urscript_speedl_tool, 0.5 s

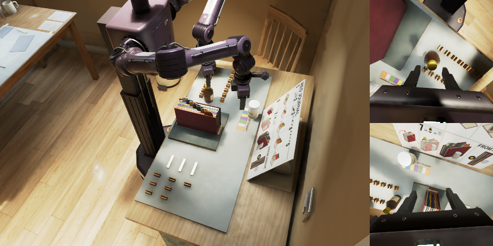R 147 943 836, 0 100 0, 1 0 -100, 70. L 7 1023 1058, 0 100 0, -14 0 99, 51. Base. Camera 1185, -8 79 61, 99 10 0

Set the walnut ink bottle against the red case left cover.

speedl(in_tool([0.000, 0.000, 0.000, 0.00, 0.00, 0.00]), a=5) # right
rq_move(94) # right
speedl(in_tool([-0.002, 0.005, 0.063, 0.00, 0.00, 0.00]), a=5) # left
rq_move(137) # left
set_base([0.000, 0.000, 0.000])
